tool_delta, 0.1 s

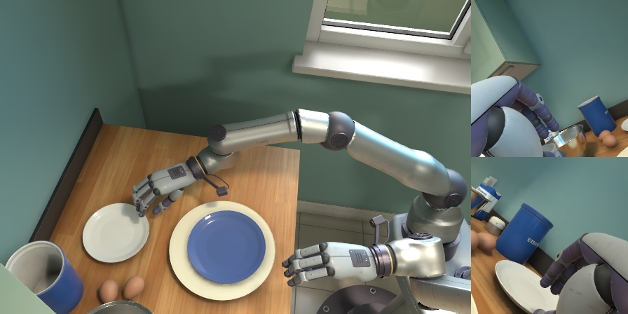R -192 928 521, -55 78 -29, -70 -62 -36, 29, tips 17 28 136, 24 74 138, 5 74 138, -14 74 134. L 149 785 312, -75 66 -3, 65 75 16, 25, tips 17 -31 137, 24 -72 138, 6 -72 138, -14 -73 133. Camera 982, 3 80 60, 100 -3 0

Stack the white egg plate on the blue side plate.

R499501506500500500499t500500500i500500500m500500500r500500500 L500500500t500500500i500500500m500500500r500500500
